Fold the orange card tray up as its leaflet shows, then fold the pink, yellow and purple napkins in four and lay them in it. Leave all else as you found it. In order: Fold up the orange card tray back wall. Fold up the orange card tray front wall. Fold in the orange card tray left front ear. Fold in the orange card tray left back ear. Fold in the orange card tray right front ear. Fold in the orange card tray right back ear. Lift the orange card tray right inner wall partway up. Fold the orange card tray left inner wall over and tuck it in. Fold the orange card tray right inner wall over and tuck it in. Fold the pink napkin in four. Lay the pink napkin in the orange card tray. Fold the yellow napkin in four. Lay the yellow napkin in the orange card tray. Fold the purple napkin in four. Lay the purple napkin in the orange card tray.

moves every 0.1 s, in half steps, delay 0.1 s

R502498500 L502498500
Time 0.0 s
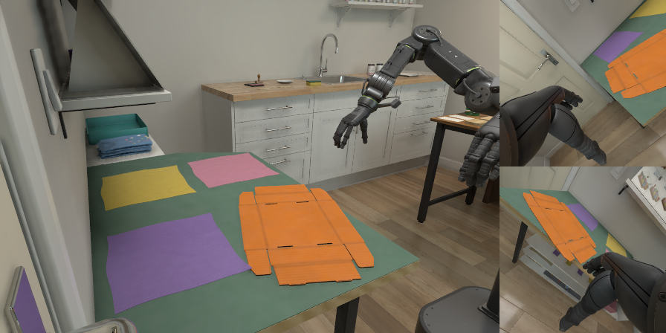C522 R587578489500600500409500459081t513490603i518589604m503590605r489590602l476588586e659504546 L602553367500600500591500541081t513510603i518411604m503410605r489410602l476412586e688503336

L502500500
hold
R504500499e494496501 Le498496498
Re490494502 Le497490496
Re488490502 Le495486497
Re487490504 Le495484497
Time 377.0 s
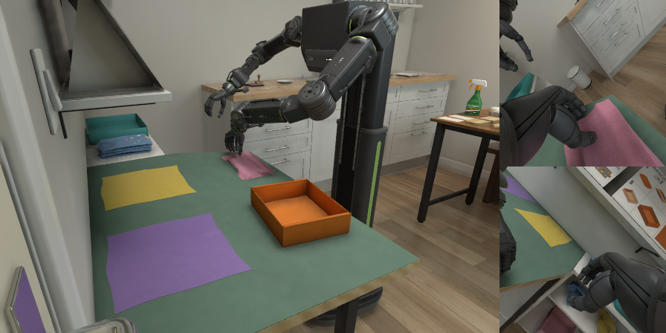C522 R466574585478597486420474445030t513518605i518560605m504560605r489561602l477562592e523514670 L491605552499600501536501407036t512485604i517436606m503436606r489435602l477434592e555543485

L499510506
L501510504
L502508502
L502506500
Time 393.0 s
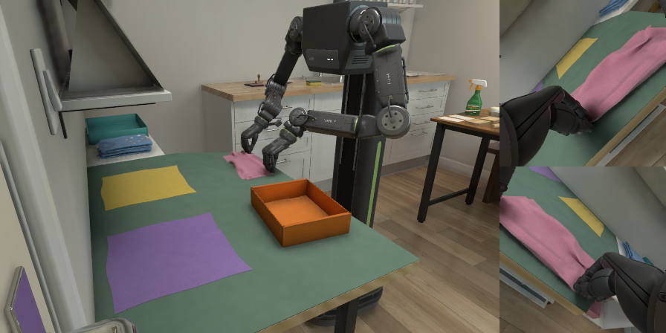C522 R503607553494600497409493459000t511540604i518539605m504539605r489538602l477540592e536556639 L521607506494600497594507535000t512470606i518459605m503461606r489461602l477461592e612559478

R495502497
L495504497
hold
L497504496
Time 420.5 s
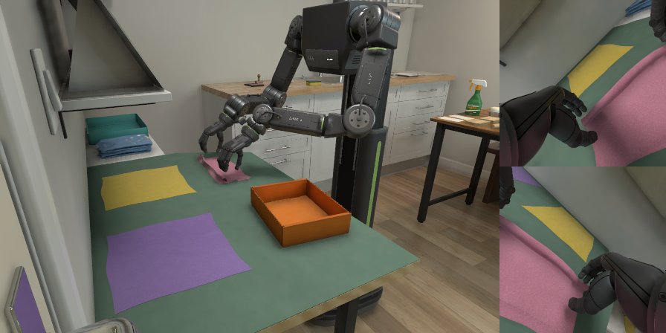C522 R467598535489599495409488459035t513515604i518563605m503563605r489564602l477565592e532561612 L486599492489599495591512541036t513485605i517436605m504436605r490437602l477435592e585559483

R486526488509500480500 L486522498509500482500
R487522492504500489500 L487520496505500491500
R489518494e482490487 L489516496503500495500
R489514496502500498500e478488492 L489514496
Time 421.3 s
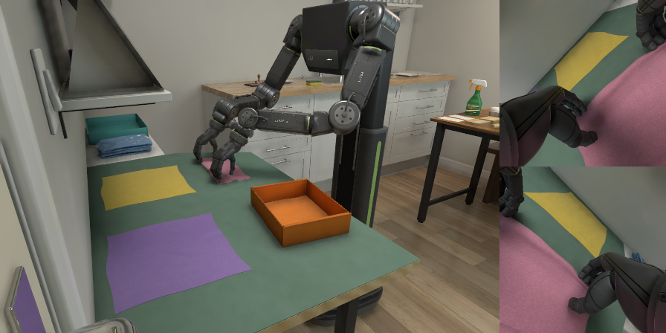C522 R462605531503600502409504459035t513515604i518563605m503563605r489564602l477565592e523557604 L481605492503600501591497541036t513485605i517436605m504436605r490437602l477435592e576557485

R493504497 L493504497
R495502497 L496502499
L496500499
R498498498 L496498499
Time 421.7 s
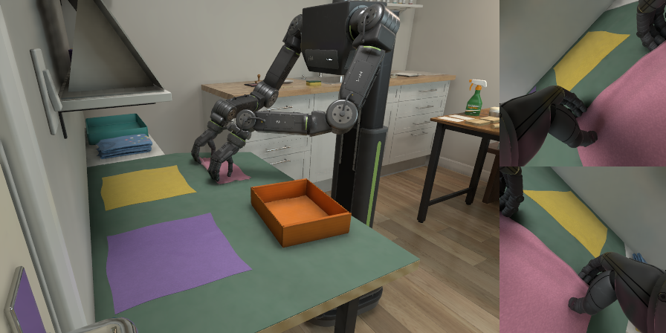C522 R461606531503600502409504459035t513515604i518563605m503563605r489564602l477565592e522556603 L480606491503600501591497541036t513485605i517436605m504436605r490437602l477435592e574556486

R498488498498500502500 L498488498498500502500
R500474500497500505500 L500474500497500505500
R507452503494500513500 L509454503494500511500
R513440506493500517500e520512525 L515440506493500517500e527504481
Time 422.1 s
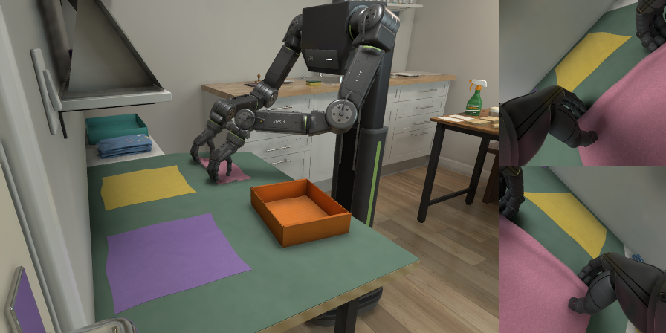C522 R460605530502600501409503459035t513515604i518563605m503563605r489564602l477565592e522556603 L479605491502600500591498541036t513485605i517436605m504436605r490437602l477435592e574556486

R513450506492500515500 L515450506492500515500
hold
hold
hold
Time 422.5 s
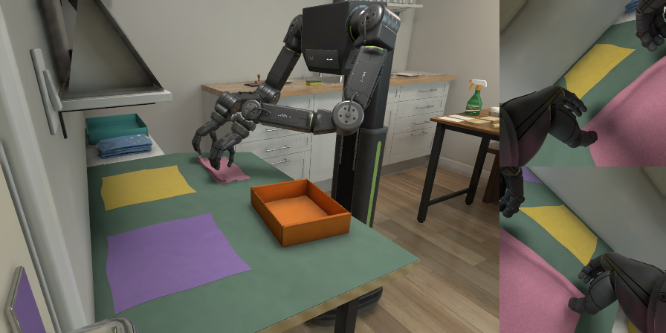C522 R462597531494600497409493459035t513515604i518563605m503563605r489564602l477565592e525558606 L481597492493600496591508541036t513485605i517436605m504436605r490437602l477435592e578557483

hold
R502498502
L502498502
hold
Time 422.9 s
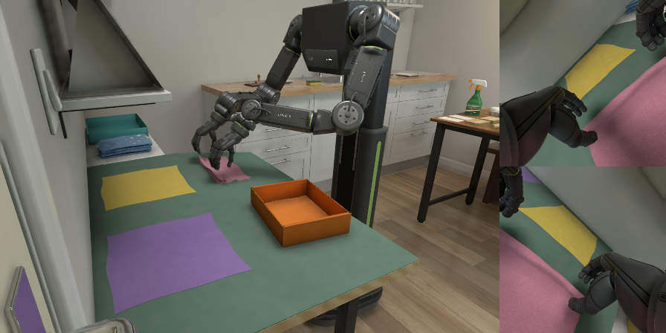C522 R461597531494600497409493459035t513515604i518563605m503563605r489564602l477565592e525558606 L480597491493600496591508541036t513485605i517436605m504436605r490437602l477435592e578557483

hold
R505496505500484500500t500501500i500499500m500499500r500497500l500497500 L500496500500514500500t500499500r500502500l500503500
R512492508502470500500t501509499i500495499m500497499 L498492498500530500500t500490499i500505500m500502500
R514490512502460500500t500502500i500498500m500498500r500498500l500498500 L497490496500540500500t500498500i500502500l500502500
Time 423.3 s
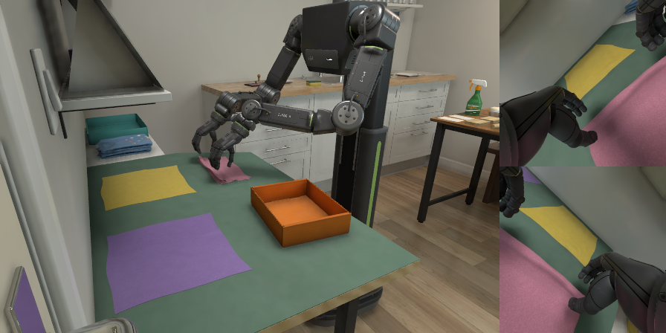C522 R461597531494600497410493457035t513515604i518563605m503563605r489564602l477565592e525558607 L480597492493600497592507539036t513485605i517436605m504436605r490437602l477435592e578557483

R515490514500458500500t500507499i500496499m500498499 L497488496502544498500t500493499i500504500
R515490514500456500500t501515496i500492498m500495499 L497490496502544498500t500502500i501500500m500502500
R515490514500456498500t500498500i500501500m500499500 L497488496502544498500
R514490512500456498500i500503501m500501501 L498488498502542500500i500499500
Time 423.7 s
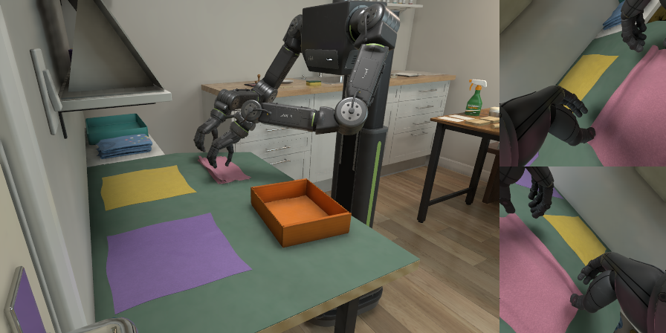C522 R464595533494600497423493437022t513524603i518558604m503560604r489561602l477563592e522556615 L480595491494600498599506515027t513479604i518440605m504439605r490439602l477437592e578553476

R514490512500456498500t499490502 L497488496502544500500
R514490512500456498500 L497490496502544500500
R515488514500456500500 L498490498500544498500
R515488514500456498500 L498490498500544498500
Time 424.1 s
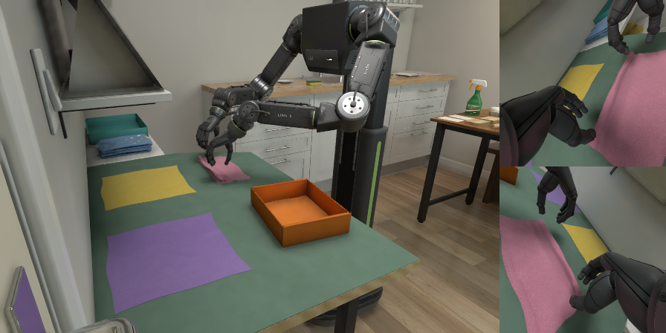C522 R466594535496600496442494419029t513519604i518560605m503561605r489561602l477563592e517552621 L479594491494600501599506489029t513481604i518439605m504440605r490439602l477437592e577548469

R516488511500456498500 L498490498500544498500
R519492507502456498500 L498492500502542500500
R523496502502458500500 L497494505502542500500
R526498498502458500500 L495496509500540500500
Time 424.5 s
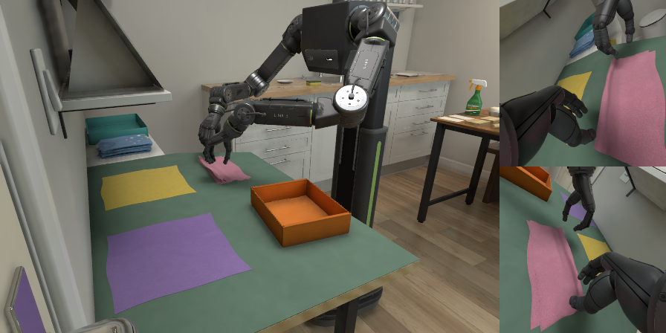C522 R469592536498600495465495406030t513518604i518560605m503561605r489561602l477563592e513547626 L478592491496600501593505464029t513481604i518439605m504440605r490439602l477437592e574544465

R528498497502458500500 L496498511500540498500
R528498497502458500500 L496498513498542498500
R528498497502458500500 L496498513500542498500
R528498497502460500500 L496496513500542498500
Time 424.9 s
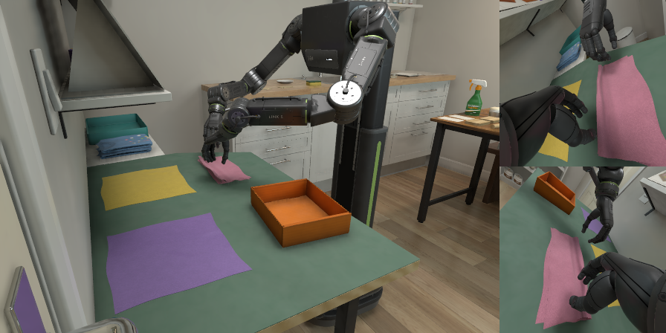C522 R473592536498600496490496401030t513518604i518560605m503561605r489561602l477563592e510545626 L477592492497600502582504442029t513481604i518439605m504440605r490439602l477437592e569541465

R528498497502460500500 L498496511500542498500
R528498497502458500500 L498498512498542498500
R528498495502458498500 L498498512498540500500
R528498495502458498500 L496498513498540498500
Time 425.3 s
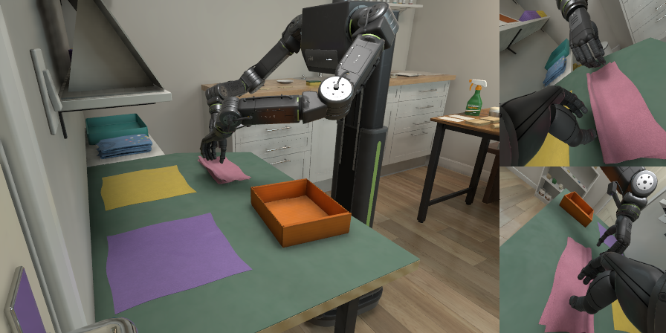C522 R478592535499600497514497401030t513518604i518560605m503561605r489561602l477563592e508543624 L476592494498600502564503423029t513481604i518439605m504440605r490439602l477437592e563538468

R527500493502462500500 L496498513498538498500
R529508479500472502500 L490506526500530498500
R530516462501484504500 L485514541
R532520450499492504500 L478518552500508500500
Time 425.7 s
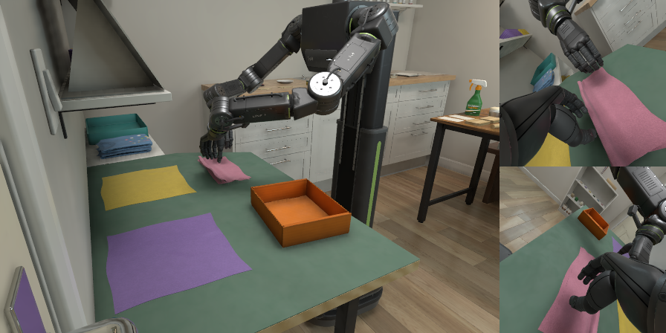C522 R482593534500600498536498407030t513518604i518560605m503561605r489561602l477563592e506543620 L475592497500600502546502411029t513481604i518439605m504440605r490439602l477437592e556536472

R533522446499496504500 L477520557498504500500
R533522446497496507500 L477520557498504500500
R532524448497496507500 L479522554
R522526464 L484526539500502502500
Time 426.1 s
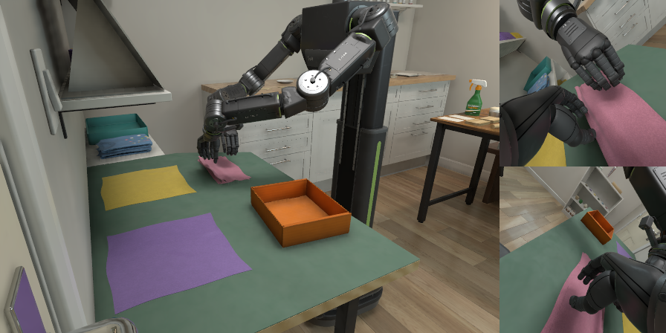C522 R487597525498600497540499408030t513518604i518560605m503561605r489561602l477563592e508545613 L471596506500600502542501409029t513481604i518439605m504440605r490439602l477437592e550535481

R513530482 L493530519
R505532495 L499532506
R504532499 L502530502
R502522502 L504520501
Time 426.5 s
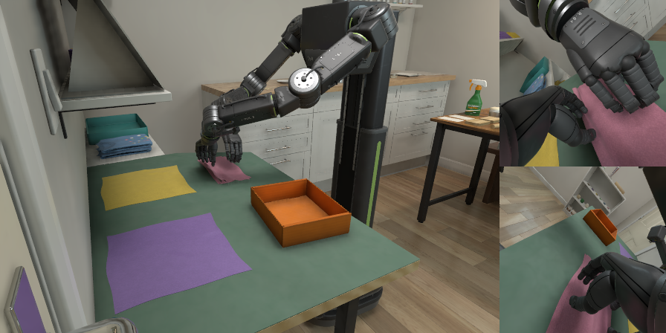C522 R490602520496600496541498409030t513518604i518560605m503561605r489561602l477563592e509547608 L469601511500600502541502409029t513481604i518439605m504440605r490439602l477437592e546534488

R502512502
hold
hold
hold
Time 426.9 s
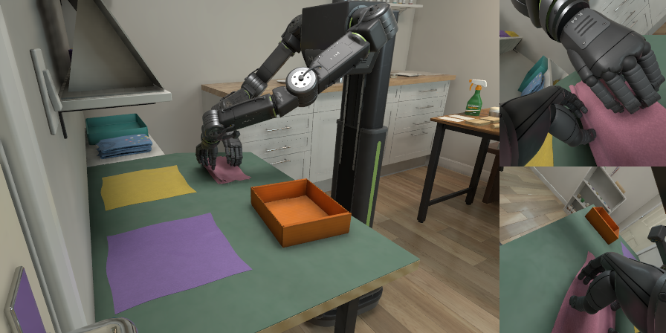C522 R490605520496600496541498409030t513518604i518560605m503561605r489561602l477563592e510548608 L469604511499600502541502409029t513481604i518439605m504440605r490439602l477437592e545534491

hold
hold
hold
L506496499
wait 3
R502500500 L504500501
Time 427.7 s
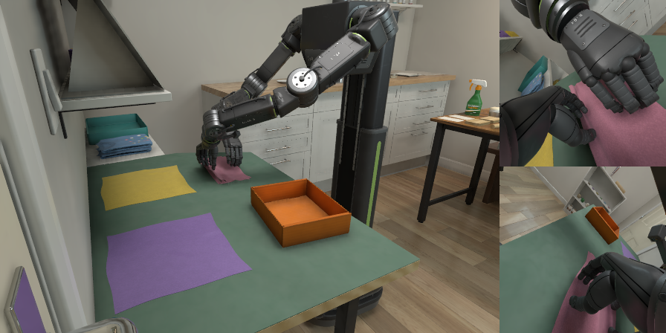C522 R490605520496600496541498409030t513518604i518560605m503561605r489561602l477563592e510548608 L469604510499600502541502409029t513481604i518439605m504440605r490439602l477437592e545534490

R500506500 L504510501
R500512500 L504518501
R500508500 L504518501
R502500500 L504514501
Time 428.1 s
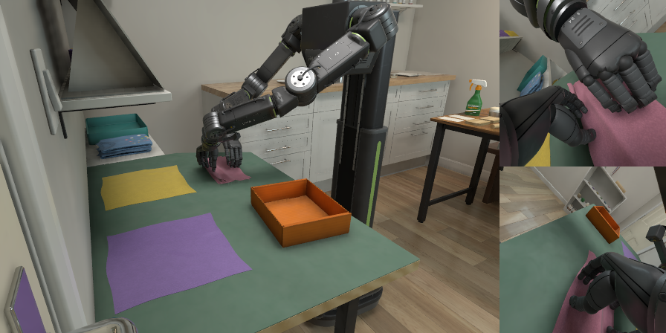C522 R489606520496600496541498409030t513518604i518560605m503561605r489561602l477563592e510548607 L469606510499600502541502409029t513481604i518439605m504440605r490439602l477437592e544534492

L504508501
R502500500 Lt499500500
R500504500 L506504501m499499501
hold
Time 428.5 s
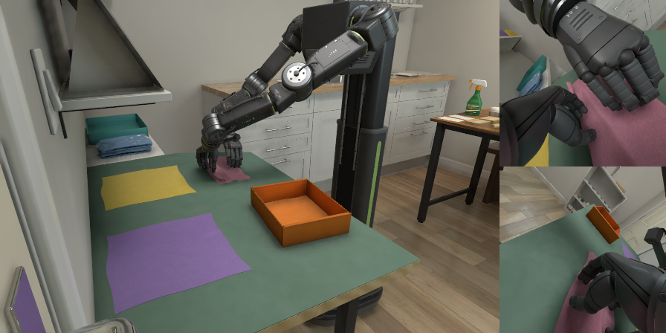C522 R490606520496600496541498409030t513518604i518560605m503561605r489561602l477563592e511548607 L469607511499600501541502409030t513482604i518439605m504440605r490439602l477437592e541531496

R500502498 L506502501t499500501
R502502500
Lm500498501
Lt499500500
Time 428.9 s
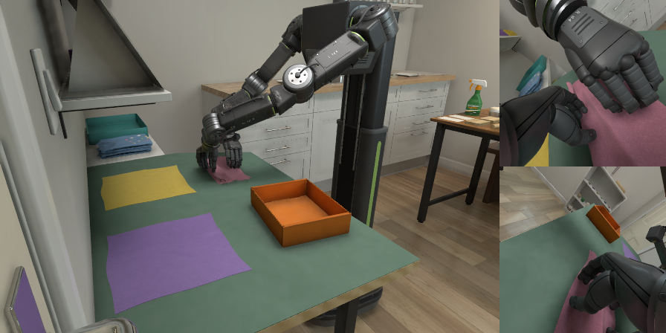C522 R490607520496600496541498409030t513518604i518560605m503561605r489561602l477563592e511548607 L469607511499600501541501409030t513482605i518439605m503440605r490439602l477437592e542532494

hold
Rt500500501 Lt498500500
hold
hold
R500502500 Lm500498501
R500504500
Lt499501500
L504502499m500497500
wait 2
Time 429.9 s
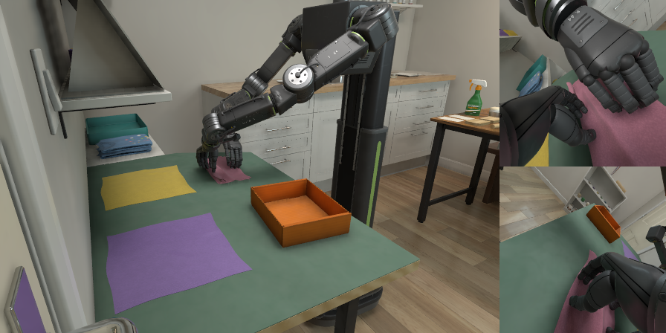C522 R490607520495600496541499409030t513518605i518560605m503561605r489561602l477563592e511548607 L469607511499600501541502409030t513482604i518439605m503439605r490439602l477437592e542532494

hold
Rt500504500i500497500m500497500r500498500l500497500 Lt499498500i500503500m500502500r500503500l500503500
Rt500506500i500495500m500495500r500495500l500495500 Lt499495500i500505500m500504500r500506500l500505500
Rm500495500l500495500 Lt500495500i500505500m500505500
Rt500507499i500495500m500495500r500495500l500495500 Li500505500m500505500r500506500l500505500
Rt500502499i500495500m500495500r500495500l500495500 L504504501t500494500i500505500m500505500r500506500l500505500
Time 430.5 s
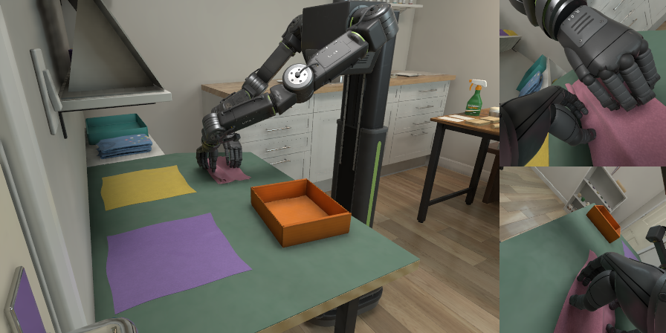C522 R489607520495600497541499409024t513520605i518556605m503556605r489558602l477559592e511548607 L469607510499600501541501409026t513480605i518443605m503441605r490443602l477441592e542532494

Rt500502499i500495500m500495500r500495500l500495500 Li500505500m500505500r500506500l500506500
Ri500495500m500494500r500495500l500495500 L506502501t499496500i500505500m500505500r500506500l500506500
Ri500495500m500494500r500495500l500495500 Lt499499499i500505500m500505500r500506500l500506500
Ri500494500m500494500r500495500l500495500 Li500505500m500505500r500506500l500506500
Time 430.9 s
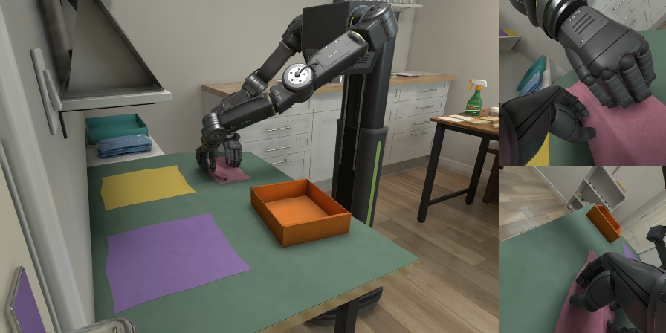C522 R489607520495600496541499409019t513520605i518551605m503551606r489552602l477553592e511548606 L469607510499600501541501409019t513479605i518449605m503446605r490450603l477448592e542532494

Ri500494500m500494500r500495500l500495500 Li500506500m500505500r500506500l500506500
Rt500501500i500493499m500494499r500495500l500495500 Li500506500m500505500r500506499l500506500
Ri500493499m500494499r500495500l500495500 Li500506499m500505500r500506499l500506500
Ri500497499m500494500r500495500l500495500 L504504499i500506498m500506500l501505500
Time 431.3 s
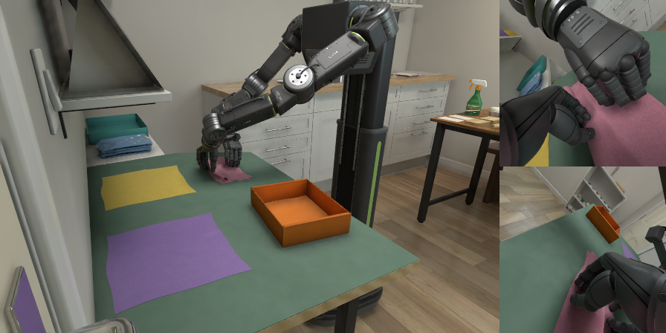C522 R490607519496600496541498409012t513521604i518547606m503544606r489546602l477547592e511548606 L469607511499600502541502409014t512479604i518455606m503451605r489457603l476455592e543532494

Rt501514497i499491497m500497499r500494500l500495500 L506504499i500505498m500506500
Rt502526491i498485493m501495496 L506504499m500506500
Rt504534485i498483491m501492494 Lt501490499m500501499
R502504500m501491495 Lt502478494i499507497m501504497
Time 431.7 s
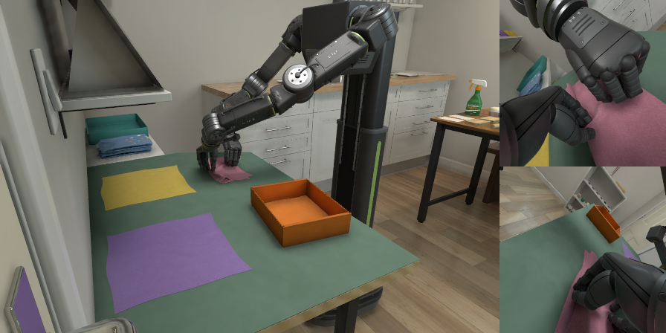C522 R489607520496600496541498409000t513529603i517536603m503540605r489540602l476541592e511548607 L469607511499600502541502409008t512480604i518461604m503456606r489461602l477460592e542532494

L508502497t504468487i498513494m501507496
Rt504527487i498487493m500490496 Lt504469486i498514493m501508496
R502504502t504528486m500489495 L504502501
R500504502i498486492 L503502504t504471486i497516491m500507497
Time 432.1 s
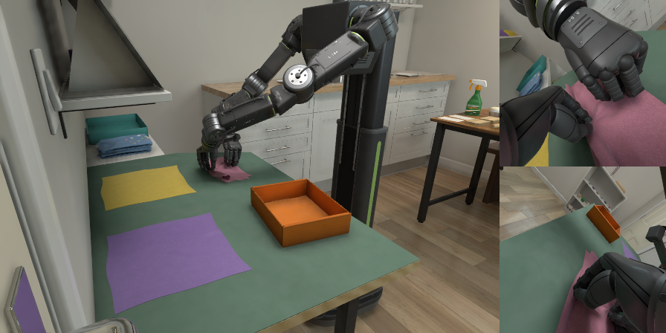C522 R489607520496600496541498409000t513531603i517537604m504540605r489538602l476540592e511548607 L469607511499600502541502409000t513471603i518462604m504459603r489462602l477460592e543532494

R499504504t504527486i498484491 L503502506t504470486i497517491m500508497
R499504506 L503504506
R499506506 L503504506t504470485m501509496
R499506506 L501502508t504469485
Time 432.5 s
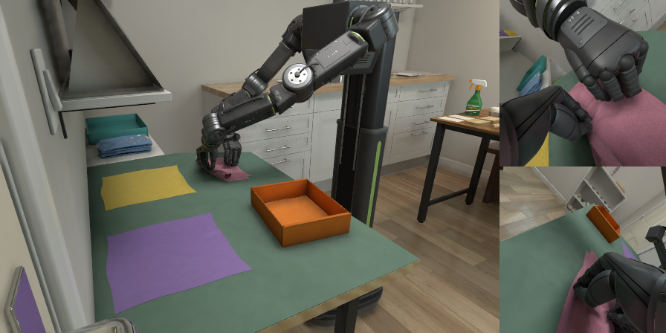C522 R489607520495600496541498409000t512534602i518538604m503540606r489538602l476540592e511548607 L469607511499600502541502409000t512470604i518461604m503461604r489462602l477460592e542532495

R497506509 L501502508
R498504511 L501504508t504469484
R498504511 L501502508
R497506509t505525487 L502502510
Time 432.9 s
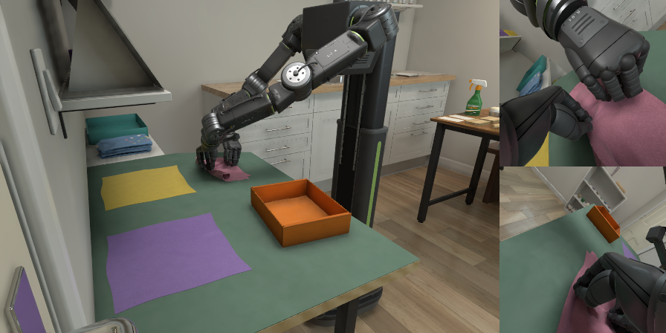C522 R489607521495600496542498409000t512534602i518538604m503540606r489538602l476540592e511548607 L468607511499600502541502409000t513470604i518461604m506461605r489462602l477460592e541530496

L503502508
hold
Rt505525487
hold
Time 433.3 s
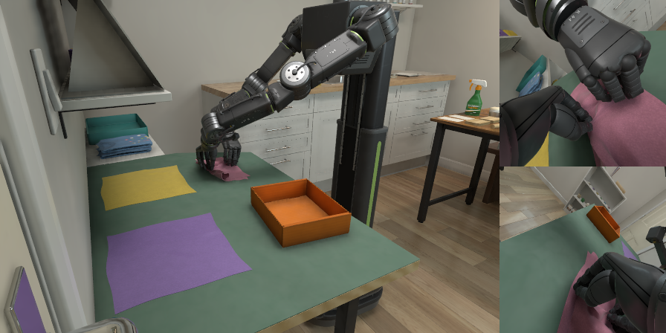C522 R489607521496600496542498409000t511535602i518538604m503540606r489538602l476540592e511548608 L468607512499600501541502409000t513470604i518461604m506461605r489462602l477460592e540530497

hold
R498494502
R494488503
R488488500
R483492495
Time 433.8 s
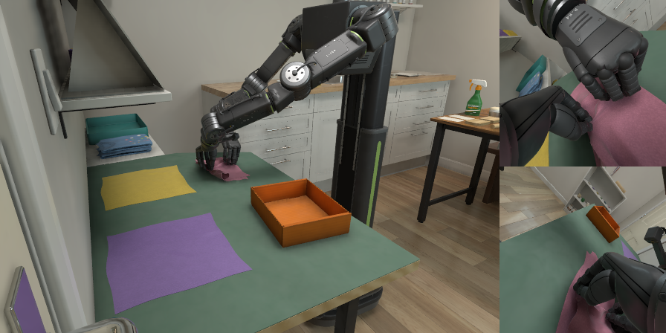C522 R488606521496600496541498409000t510537602i517537604m504538605r489538602l476540592e510548608 L468607512499600501541502409000t513470604i518461604m506461605r489462602l477460592e540530497

R480496491
R482496491
R489496494
hold
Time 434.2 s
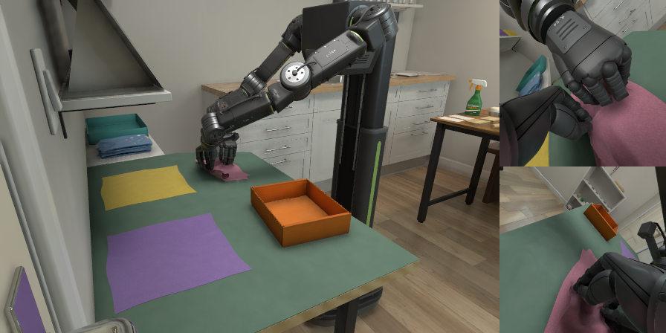C522 R485605520496600496541498409000t511537602i517537604m503538605r489538602l476540592e509547606 L468607512499600501541502409000t513470604i518461605m506461605r489462602l477460592e541530497

hold
L504498501
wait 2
L504498501
hold
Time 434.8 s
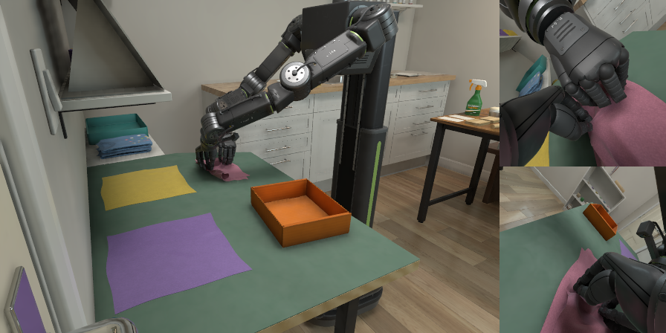C522 R484605520496600496541498409000t511537602i517537604m503538605r489538602l476540592e509547605 L468607512500600502541502409000t513470604i518461605m506461605r489462602l477460592e541530497

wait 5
Rt505515492i499493496m500497497r500504501l499504501
Rt503497500i501508501m500509500r499511501l498512501
Rt502483503i501519502m499521502r500518501l500520500
Rt502480503i501518501m500517501r500516500
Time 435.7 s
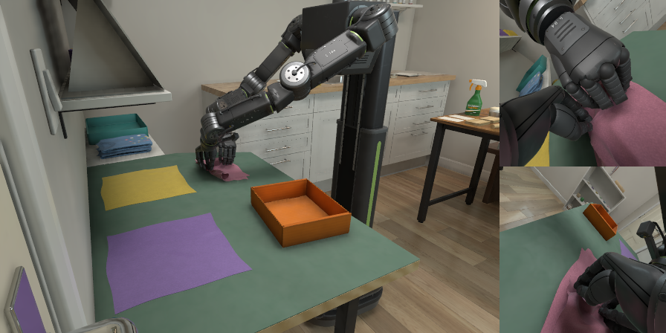C522 R485605520496600496541498409000t511537601i518542605m503542605r489545603l475547593e509547605 L468607512499600502541502409000t513470604i518461605m506461605r489462602l477460592e540530497

Ri499514500m501510499r501509499l501509499
Ri499508500m501506499r501507499l501505499
hold
hold
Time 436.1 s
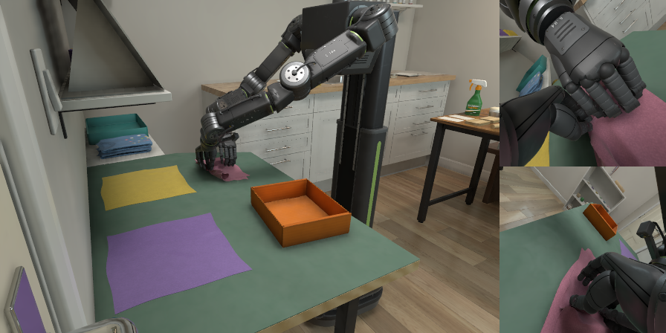C522 R485605520496600496541498409027t513519604i517559605m504558605r489559602l476561592e509547605 L468607512499600502541502409000t513470604i518461605m506461605r489462602l477460592e540530497

hold
Rl500501500
hold
R502498500
R506496499
R510494500
R516494501
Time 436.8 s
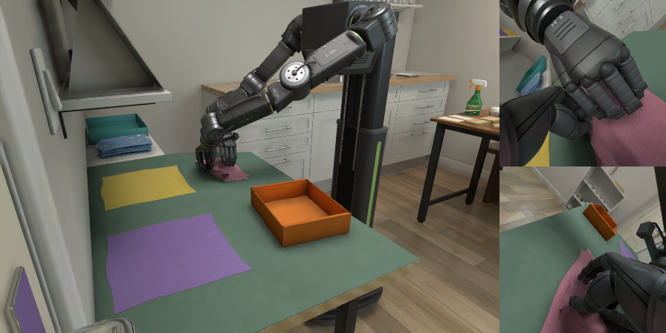C522 R485605520496600496541498409030t513518604i517560606m504560605r490561602l477563591e509547605 L468607512499600502541502409000t513470604i518461605m506461605r489462602l477460592e540530497

R521494503
R525496504
R525496504
R519498503
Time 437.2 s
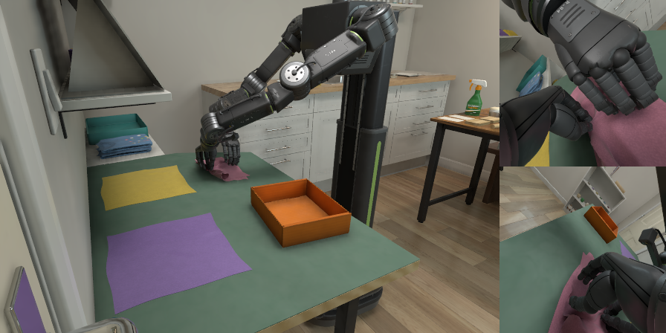C522 R488604520495600496541498409030t513518604i517560606m504560605r490561602l477563591e510547607 L468607512499600502541502409000t513470604i518461605m506461605r489462602l477460592e540530497

hold
hold
hold
R497498496493500493500
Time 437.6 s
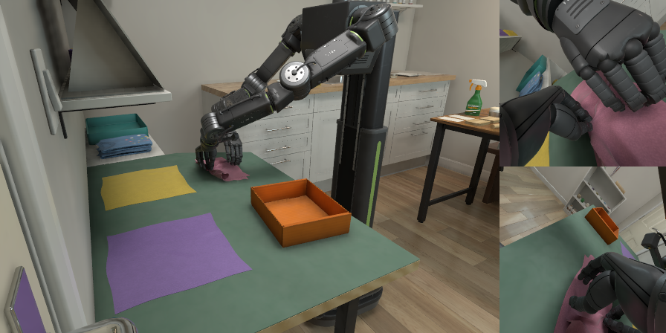C522 R490604520496600496541498409030t513518604i517560606m504560605r490561602l477563591e510548608 L468607512499600502541502409000t513470604i518461605m506461605r489462602l477460592e540530497

R495498493485500486500
R492498489481500483500
R492500489481500483500
R494506489488500488500
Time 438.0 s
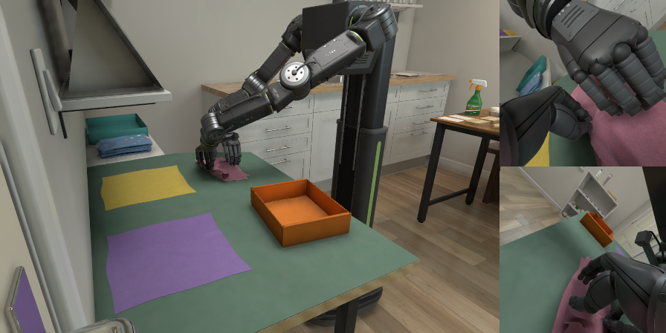C522 R489604519503599488541488410030t513518604i517560606m504560605r490561602l477563591e511548607 L468607512499600502541502409000t513470604i518461605m506461605r489462602l477460592e540530497

R496514490
R499516494
R499512496
R501506494
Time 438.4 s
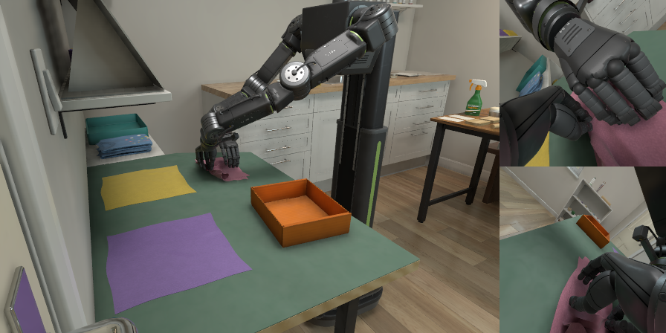C522 R488606517507598484540483410030t513518604i517560606m504560605r490561602l477563591e512549604 L468607512499600502541502409000t513470604i518461605m506461605r489462602l477460592e540530497

R500504490
R499504484
R499504482
R501504482t498501501
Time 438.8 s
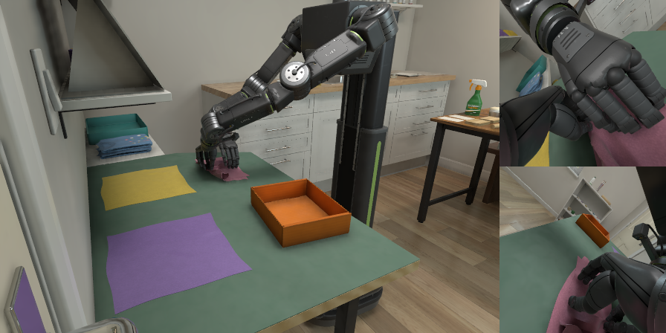C522 R488606515507599485540483410031t514517604i517560606m504560605r490561602l477563591e512549602 L468607512499600502541502409000t513470604i518461605m506461605r489462602l477460592e540530497

R501504482
R501504484t497502500
R501504484
R502498488t497503500
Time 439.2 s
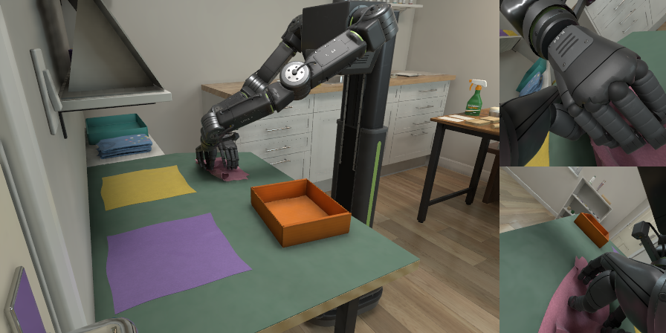C522 R487606513507599485540483410031t514517605i517560606m504560605r490561602l477563591e511548599 L468607512499600501541502409000t513470604i518461605m506461605r489462602l477460592e540530497

R501488494t497502500
R505478507
R508470521t500500499
R509470529t502499500
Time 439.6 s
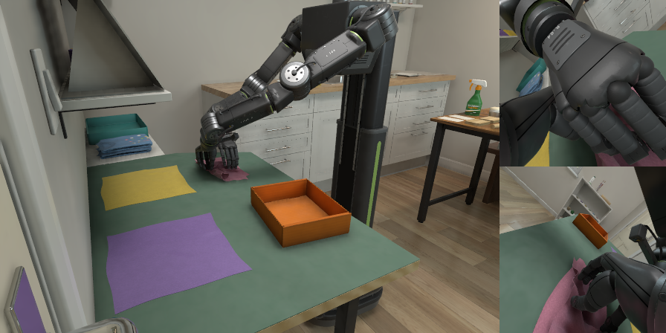C522 R488604512507599485540483410028t510519605i517560606m504560605r490561602l477563591e511548599 L468607512500600502541502409000t513470604i519461605m506461605r489462602l477460592e540530497

R509472529
R508480521
hold
hold
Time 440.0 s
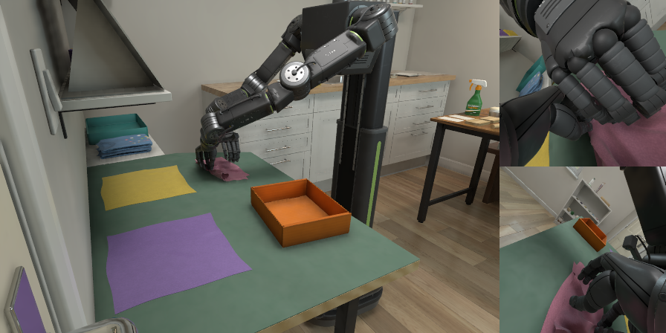C522 R489599516507599484540483410029t512518605i517560606m504560605r490561602l477563591e511548606 L468607512500600502541502409000t513470604i518461605m506461605r489462602l477460592e540530497

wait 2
Rt500499500i500502500
Rt500493501i499509501m500492495r500496498l500499500
Rt500483501i498519501m501479480r500484489l502488497
Rt500476499i496523499m501478468r501474472l505475485
